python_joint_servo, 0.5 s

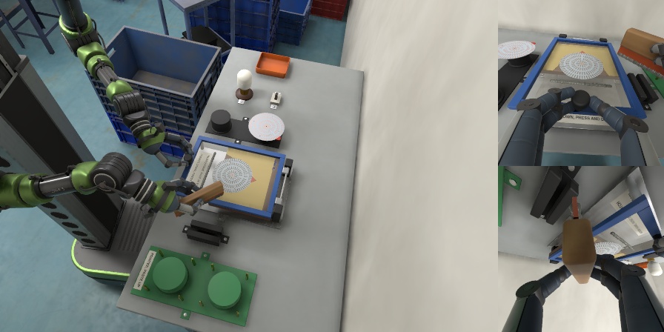R joints -8 -28 137 -23 -53 -98, 447 -158 967, 59 41 -69, -60 80 -4, 15, tips 0 -16 144, 12 17 145, -12 17 146. L joints -47 -33 125 14 -24 95, 378 -2 920, 86 -13 -49, -15 -99 0, 17, tips 0 19 145, 12 -17 146, -12 -14 145. Torso joints 650. Base. Camera 611 -550 1761, -3 54 -84, 99 10 3
right.servo_j([-0.147, -0.488, 2.389, -0.409, -0.931, -1.709])
right.gripper.move(0.015)
right.move_thumb(0.000, -0.016, 0.144)
right.move_index(0.012, 0.017, 0.145)
right.move_middle(-0.012, 0.017, 0.146)
left.servo_j([-0.816, -0.583, 2.179, 0.238, -0.418, 1.662])
left.gripper.move(0.017)
left.move_thumb(0.000, 0.019, 0.145)
left.move_index(0.012, -0.017, 0.146)
left.move_middle(-0.012, -0.014, 0.145)
torso.move(0.650)
base.move(0.000, 0.000, 0.000)

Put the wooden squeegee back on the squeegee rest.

right.servo_j([-0.280, -0.445, 2.336, -0.776, -1.241, -1.223])
right.gripper.move(0.001)
right.move_thumb(0.000, 0.011, 0.131)
right.move_index(0.012, -0.008, 0.133)
right.move_middle(-0.012, -0.008, 0.133)
left.servo_j([-0.783, -0.560, 2.280, 0.240, -0.594, 1.704])
left.gripper.move(0.002)
left.move_thumb(0.000, 0.003, 0.139)
left.move_index(0.012, -0.006, 0.142)
left.move_middle(-0.012, -0.004, 0.141)
